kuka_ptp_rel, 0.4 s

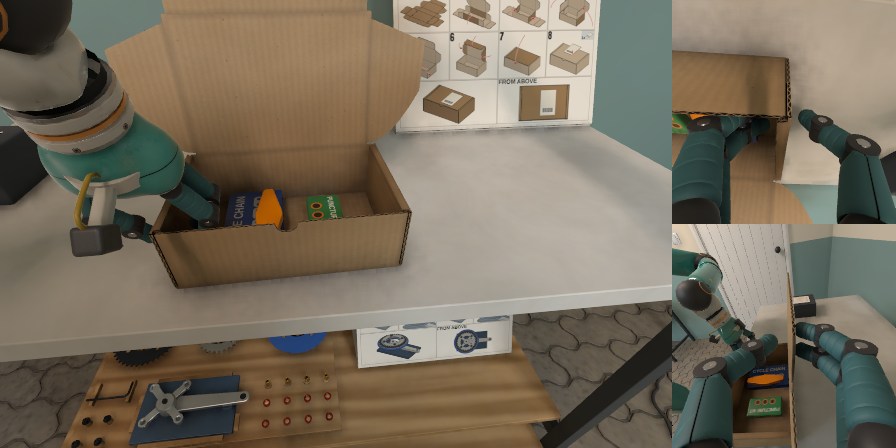R joints 69 38 -33 48 132 -80 14, 602 -88 1050, -3 98 -21, 100 1 -9, 15, tips 0 -15 143, 12 18 145, -12 17 145. L joints 65 46 -68 111 47 -83 -12, 472 120 830, 37 1 -93, -1 100 1, 28, tips 0 23 145, 12 -22 146, -12 -22 146. Torso joints 480. Base. Head -8 39. Camera 193 -12 1046, 77 -11 -63, -14 -99 0

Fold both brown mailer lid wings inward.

R: PTP_REL {A1 -0.07, A2 -0.05, A3 0.00, A4 0.18, A5 -0.06, A6 0.15, A7 0.08}
R: GRIP(9.6)
R: SET_thumb({thumb_x 0.0, thumb_y -6.6, thumb_z 6.0})
R: SET_index({index_x 0.0, index_y 3.3, index_z 3.6})
R: SET_middle({middle_x 0.0, middle_y 2.4, middle_z 3.7})
L: GRIP(19.3)
L: SET_thumb({thumb_x 0.0, thumb_y -5.2, thumb_z -0.9})
L: SET_index({index_x 0.0, index_y 4.4, index_z -0.1})
L: SET_middle({middle_x 0.0, middle_y 4.4, middle_z -0.1})
